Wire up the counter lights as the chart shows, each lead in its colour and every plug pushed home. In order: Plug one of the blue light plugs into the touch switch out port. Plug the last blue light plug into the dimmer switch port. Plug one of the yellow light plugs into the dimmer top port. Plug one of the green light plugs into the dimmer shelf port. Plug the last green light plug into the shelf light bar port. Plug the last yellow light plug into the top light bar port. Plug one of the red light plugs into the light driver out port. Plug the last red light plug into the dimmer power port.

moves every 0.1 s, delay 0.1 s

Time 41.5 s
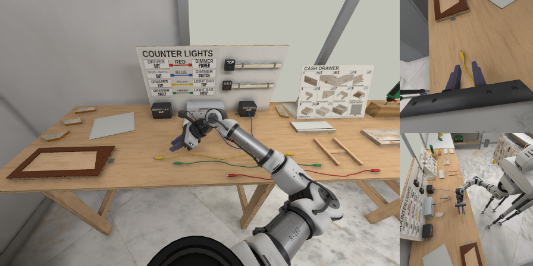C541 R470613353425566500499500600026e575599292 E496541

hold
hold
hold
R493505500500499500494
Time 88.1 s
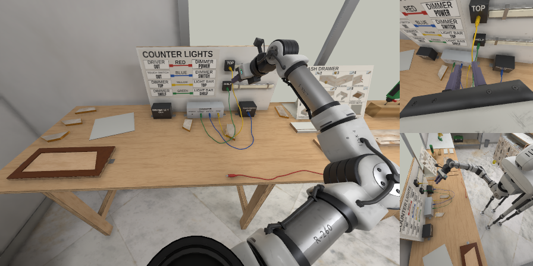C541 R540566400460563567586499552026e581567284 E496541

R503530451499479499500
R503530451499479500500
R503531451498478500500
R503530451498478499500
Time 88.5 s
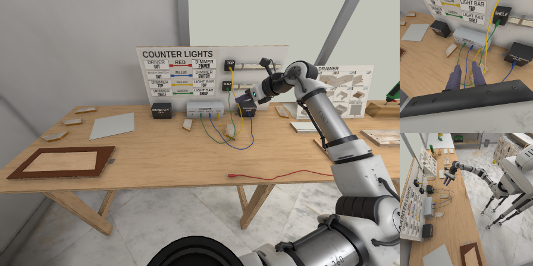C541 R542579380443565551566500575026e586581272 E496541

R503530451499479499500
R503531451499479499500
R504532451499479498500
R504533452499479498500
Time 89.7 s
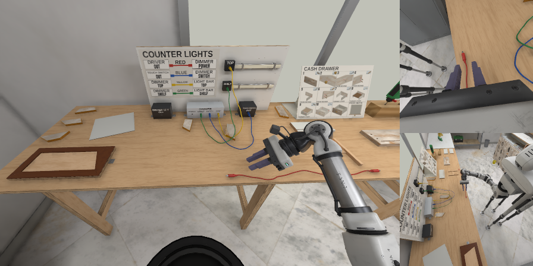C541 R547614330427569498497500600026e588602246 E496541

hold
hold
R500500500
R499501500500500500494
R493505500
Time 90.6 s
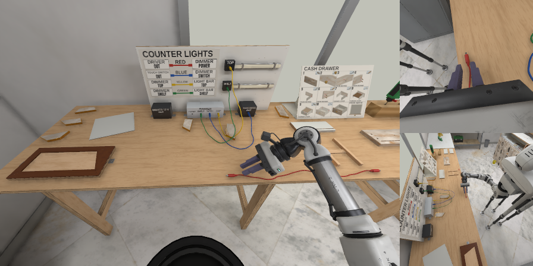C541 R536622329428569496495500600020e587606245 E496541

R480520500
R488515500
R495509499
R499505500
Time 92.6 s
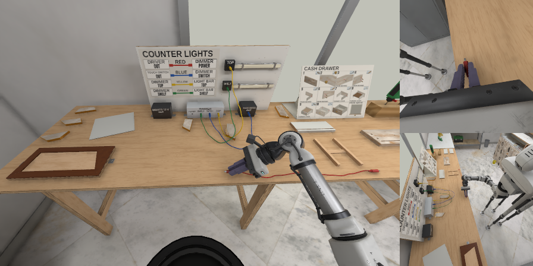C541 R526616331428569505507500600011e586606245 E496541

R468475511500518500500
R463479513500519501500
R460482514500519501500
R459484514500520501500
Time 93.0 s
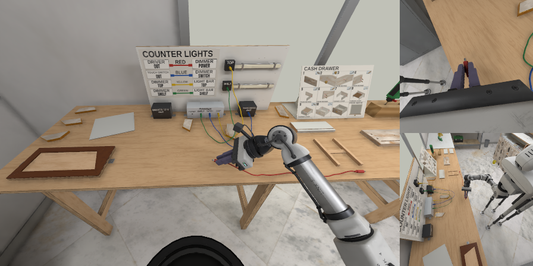C541 R510608336432569524534501594011e588600246 E496541

R458484514501520500500
R459483514501520500500
R459483514500519501500
R459484513500519501500
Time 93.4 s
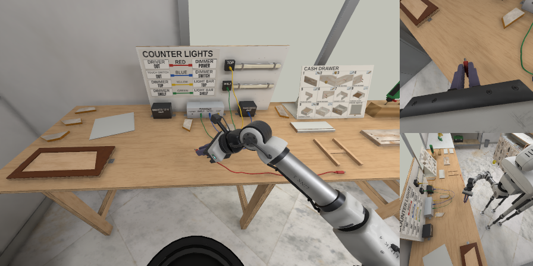C541 R495602341440569541556500583011e590586254 E496541

R459484513501520500500
R459484514501520500500
R460486515500519501500
R463491519500518501500
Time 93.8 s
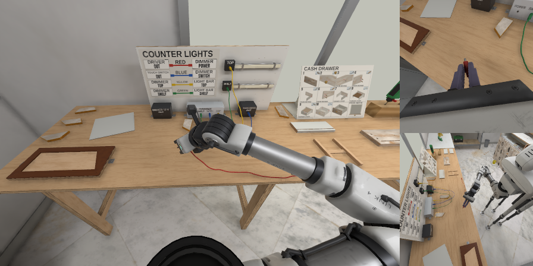C541 R478596347454569556577500563011e585563272 E496541

R466496525500517500500
R469504533500516500500
R472512540500514500500
R475517545501513500500
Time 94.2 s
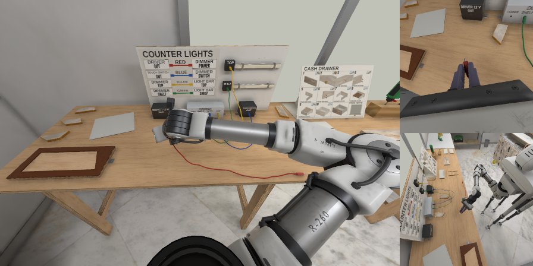C541 R465597360468569565590500545011e570553295 E496541

R476519547501513500500
R477520547500513500500
R477521548500513500500
R478521548500513500500
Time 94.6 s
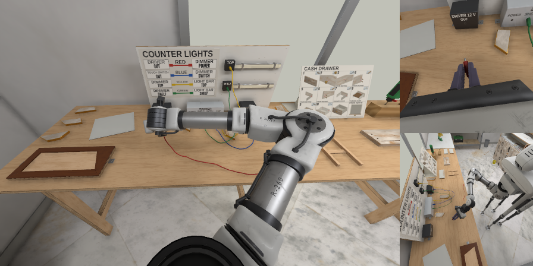C541 R453606382481569570597500525011e553555314 E496541

R478521547500512500500
R480522547500512500500
R483523547500511500500
R488523546500509499500
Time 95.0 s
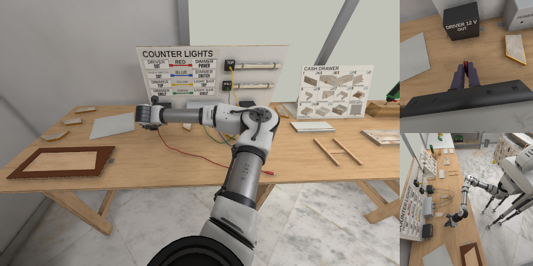C541 R445613400492569572599500511011e534562327 E496541

R494521543500506499500
R498516536500503500500
R500510529
R501506520500501500500
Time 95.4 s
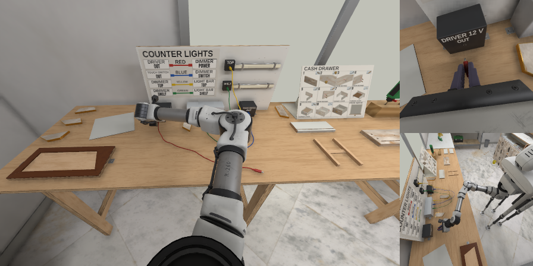C541 R443620416496569573600500505011e525568331 E496541

R501503512
R501501505
R501500502
hold
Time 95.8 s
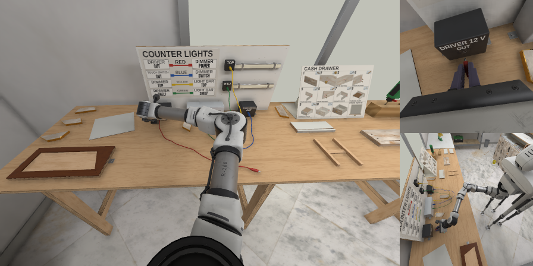C541 R443620418497569573600500504011e523569332 E496541

hold
R501500504
R501500508
R501501510e496499501
R500501510e495498501
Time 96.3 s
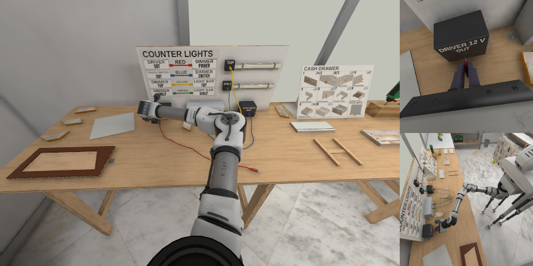C541 R443620420497569573600500504011e522569332 E496541

R500500509
R500499506
R500500504
hold
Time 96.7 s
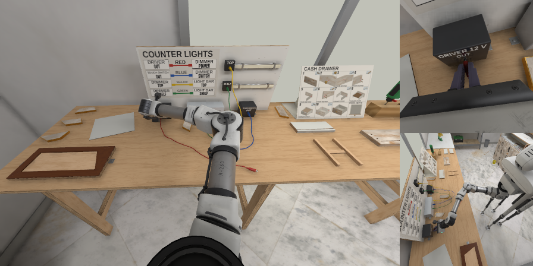C541 R443621423497569572600500504011e521569333 E496541

hold
hold
R500500504
R499500506
R499500507
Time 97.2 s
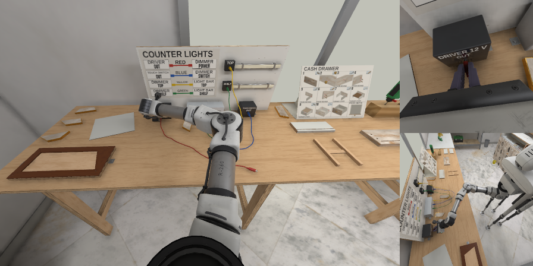C541 R443621424497569572600500504011e520570333 E496541

R500500508
R500500510
R500500511
hold
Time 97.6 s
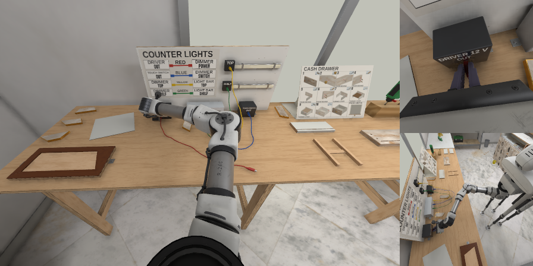C541 R443621425497570571600500504011e519570333 E496541

hold
R500500503
R500500499
R500500498
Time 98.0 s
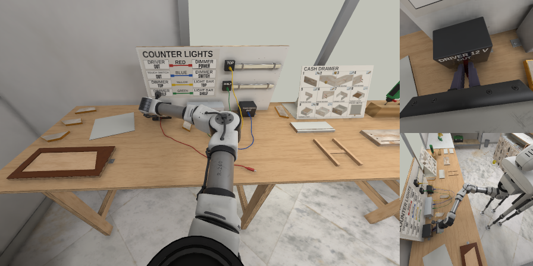C541 R443621425497569573600500504011e520570333 E496541

hold
hold
R500500499500500500515
R500500500
hold
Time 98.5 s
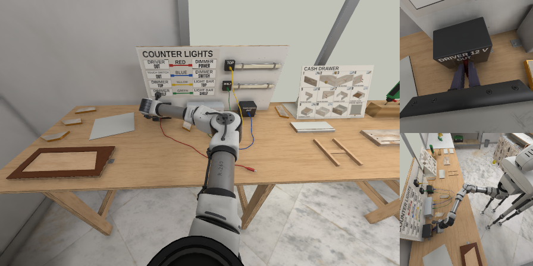C541 R443621425497568573600500505012e520570333 E496541

hold
hold
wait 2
R501497494500501500500
R501492486500502500500
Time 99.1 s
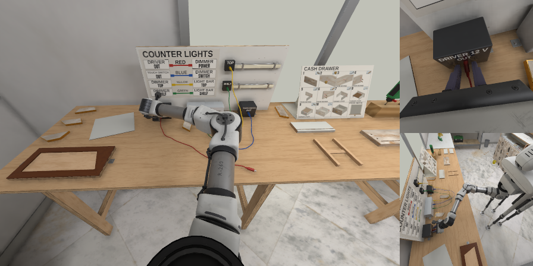C541 R443620424497569573600500504026e520569333 E496541

R503486476500505500500
R505482469499509500500
R511483466499514500500
R517485467500517500500
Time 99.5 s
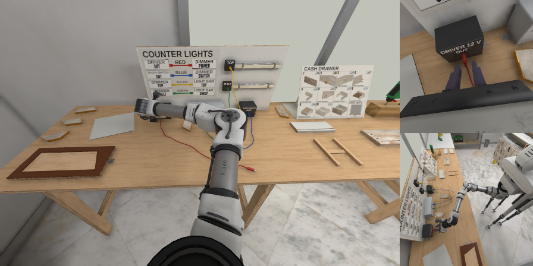C541 R445615414504569573600500495026e524564331 E496541

R525490470500519500500
R532493473499520499500
R536496475499521499500
R538496476499521500500
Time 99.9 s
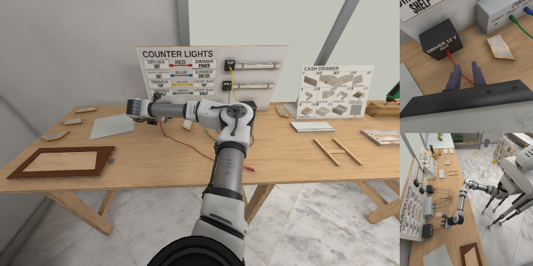C541 R456610402523569569595500468026e527560329 E496541

R539497476499521500500
R538497475499521500500
R538497475499521499500e511493494
R538497475499521499500e511491493
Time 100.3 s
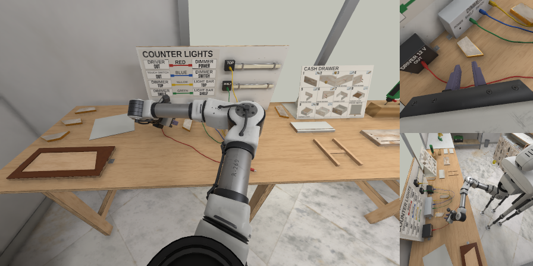C541 R472609391542569559581500442026e533557326 E496541

R538497475499521500500e511483490
R538497474499521500500e510482489
R538497474500521500500
R538498474500521500500e513488488
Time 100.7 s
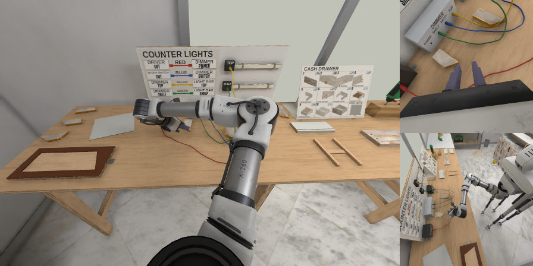C541 R488607381557569544561500421026e538552322 E496541

R537497474499521500500e512482486
R537496473499521500500e513485486
R536498473499521500500e516495488
R536500474499521500500
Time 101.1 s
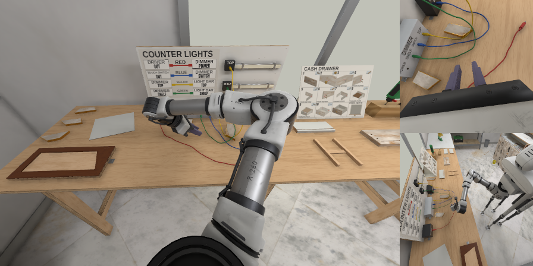C541 R504606370568569525535500406026e545546316 E496541

R535502474499521500500
R535504474500521500500e517495485
R534507474500521500500e515493484
R534508474499521500500e515494484
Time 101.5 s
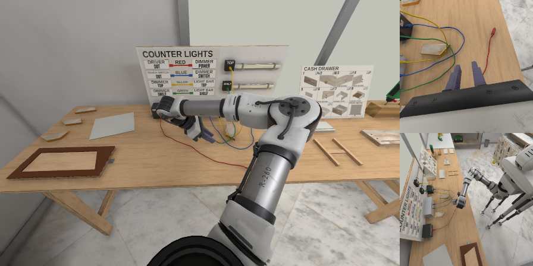C541 R518607359572569504505500400026e552545310 E496541

R533510475499520500500e517499485
R532510476500520500500e518501484
R529510477500518500500e516502485
R525509480500516500500e511495485
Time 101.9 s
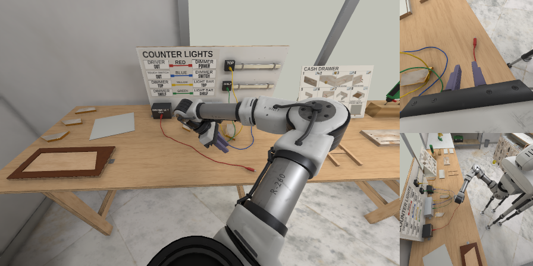C541 R532611348570570483476500403026e560545303 E496541

R519506485500512500500e505490488
R513504489499508500500e501490492
R506502495499504500500
R502501499
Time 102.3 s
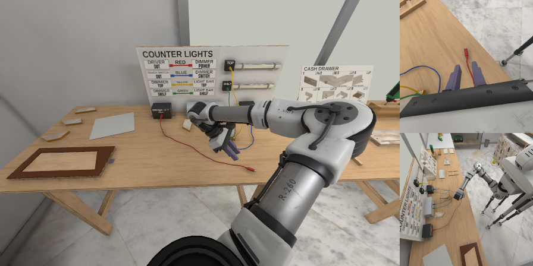C541 R540614342566569472461499408026e561542300 E496541

hold
hold
R507504497500500500494
R514510495
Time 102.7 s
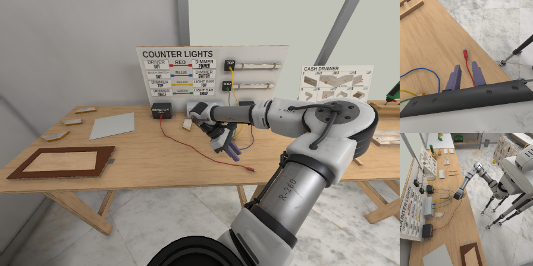C541 R541615342566569472461499408026e562542299 E496541

R523516491501501500500
R528520489
R526521490
R518519493
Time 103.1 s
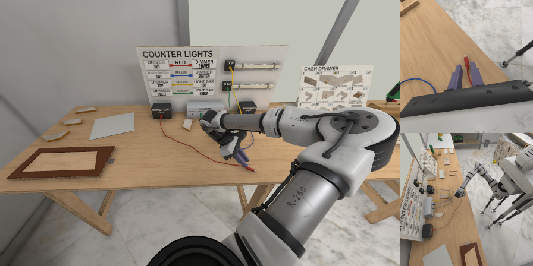C541 R551622338566570471460500408020e567544294 E496541

R510514496
R505509498
R502504499
R501501500
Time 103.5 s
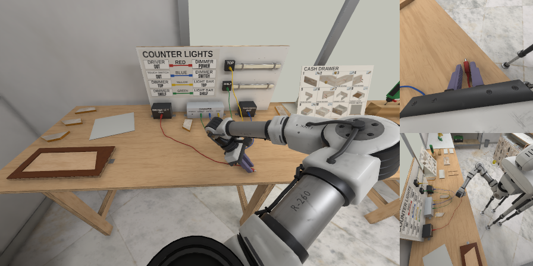C541 R554627337566570471460500408020e569546293 E496541

hold
hold
R500501500
R500502500500500500480
R500503500
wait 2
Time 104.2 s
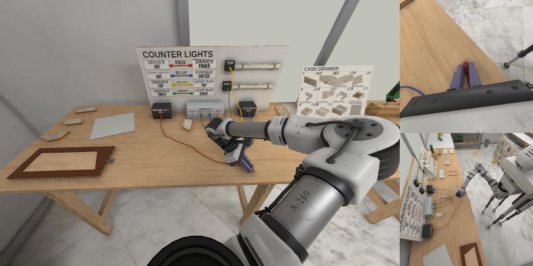C541 R554627337566569471460500408011e569546293 E496541

hold
hold
R500496502501498500500
R498488503501496500500
R496478503500492500500
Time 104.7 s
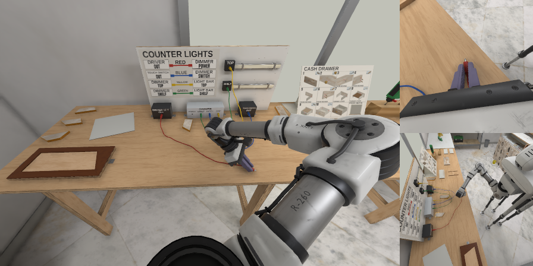C541 R553623337567570474464500407010e568544292 E496541

R494473503500488500500
R491475506500484500500
R487479507500481500500e497487492
R483483508500480500500e503500495
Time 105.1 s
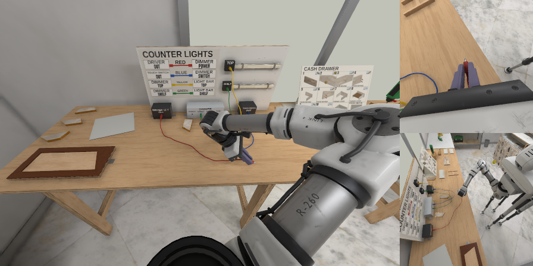C541 R549613340571570491488500401010e567537288 E496541

R481484510500480499500e504505498
R479486511500481499500
R478487511500480500500
R477487510500480500500e503504500
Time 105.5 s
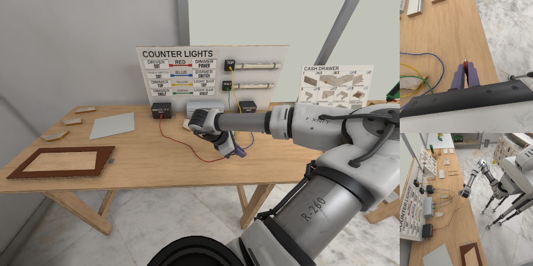C541 R540607344571569512517500401010e567537287 E496541

R477487510500480500500e506510501
R477488510500480500500e503504499
R477487510500480500500
R477486509500480500500
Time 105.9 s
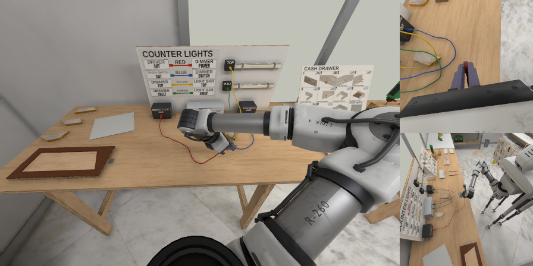C541 R531602348566569530541500409010e568538287 E496541

R477486510500480500500e504505499
R476487510500480500500e508515503
R476488510501480500500e506512501
R476488511501480500500e503504498
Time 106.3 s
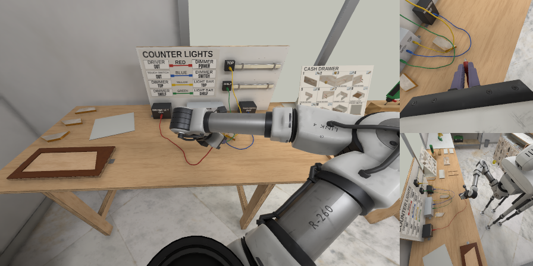C541 R520596352553569550569500427010e570542287 E496541

R476490513500481500500
R476496519500481500500e502511507
R476503528500481500500e504527516
R477511538500481500500e502530520
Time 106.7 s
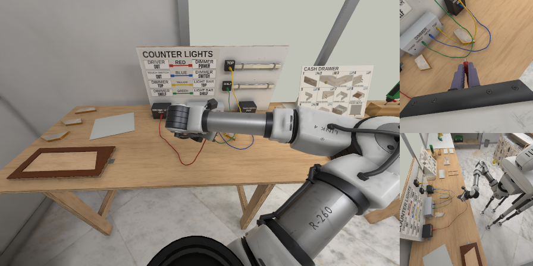C541 R509596362537570562586499449010e571547290 E496541

R477518545501482501500
R477521549501482501500
R477522550501482500500
R478523550501482500500
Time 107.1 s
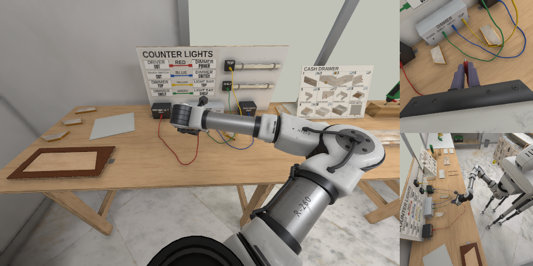C541 R501603380522570568595500470010e568557299 E496541

R478523550500482500500
R479523550500482500500
R481523550501483501500
R486523548501487501500
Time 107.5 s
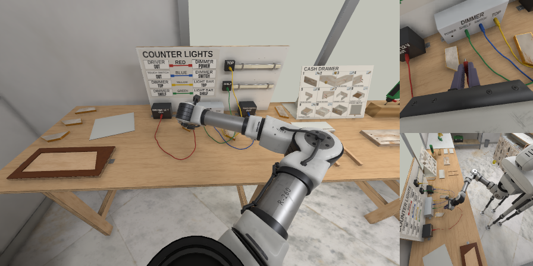C541 R491614404502570572600500497010e563566308 E496541

R492522545501491501500e485514517
R496516538501495500500e485509515
R498509530500497500500
R499504520
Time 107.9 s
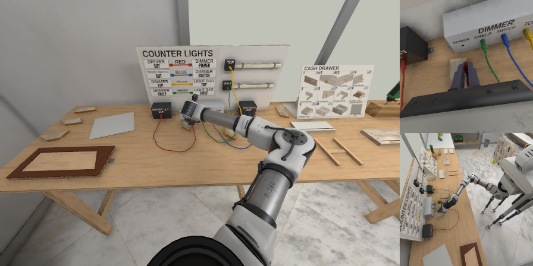C541 R489620418497570572600500505010e557570315 E496541

R500502512
R500500505
hold
hold
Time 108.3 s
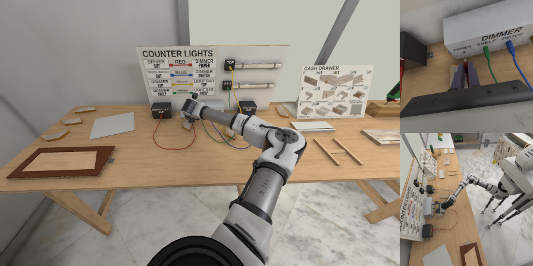C541 R489620420497570572600500505010e556571316 E496541

hold
R501500504
R501500508
R500500510
R500500511501501500500
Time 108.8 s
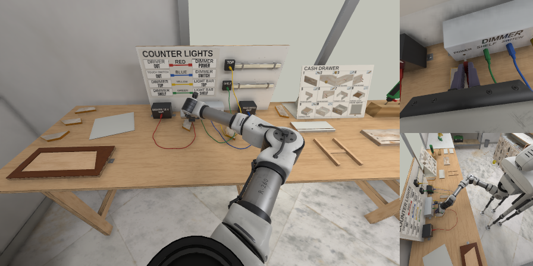C541 R489620424497570572600500504010e554572317 E496541

R499500509
R499500506
R501500503
R501500502
